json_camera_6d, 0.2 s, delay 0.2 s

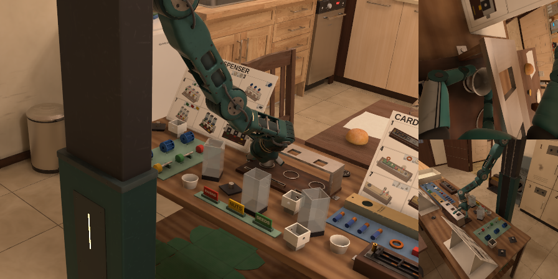R 204 48 1840, 20 18 96, 93 -34 -13, 107, tips 0 -35 151, 100 58 134, -30 17 152. Base. Camera 883, 6 -90 -43
{"arm": {"position": [0.204, 0.048, 1.840], "rotation": [-0.301, -0.923, 0.239, 0.932, -0.338, -0.132], "gripper": 0.107, "thumb": [0.000, -0.035, 0.151], "index": [0.100, 0.058, 0.134], "middle": [-0.030, 0.017, 0.152]}, "base": [0.000, 0.000, 0.000]}

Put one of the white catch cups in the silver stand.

{"arm": {"position": [0.204, 0.053, 1.844], "rotation": [-0.301, -0.923, 0.241, 0.932, -0.338, -0.131], "gripper": 0.092, "thumb": [0.000, -0.027, 0.148], "index": [0.099, 0.057, 0.134], "middle": [-0.020, 0.011, 0.149]}, "base": [0.000, 0.000, 0.000]}
